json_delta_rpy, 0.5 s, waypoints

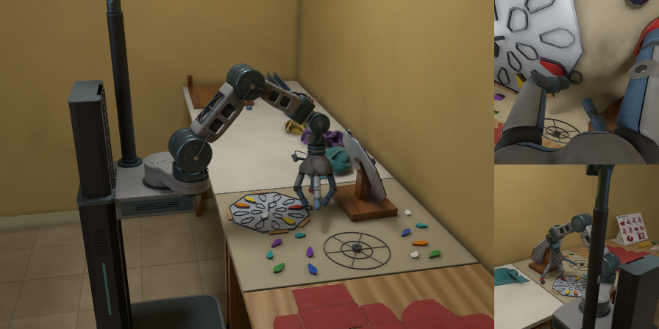R 538 -156 32, -5 -23 -97, 97 -25 0, 40, tips 0 -29 158, 126 0 136, 0 30 157, -124 0 138. Base. Camera 22 -1645 884, 17 89 -42, 98 -19 0

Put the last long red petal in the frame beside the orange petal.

{"arm": {"position": {"x": -0.2, "y": 1.2, "z": 8.9}, "rotation": {"roll": -0.7, "pitch": 0.4, "yaw": 0.2}, "grip": 0.31, "thumb": {"thumb_x": 0.0, "thumb_y": -5.0, "thumb_z": 0.0}, "index": {"index_x": -5.0, "index_y": 0.0, "index_z": 4.0}, "middle": {"middle_x": 0.0, "middle_y": 4.0, "middle_z": 0.0}, "ring": {"ring_x": 0.0, "ring_y": 0.0, "ring_z": -0.1}}}
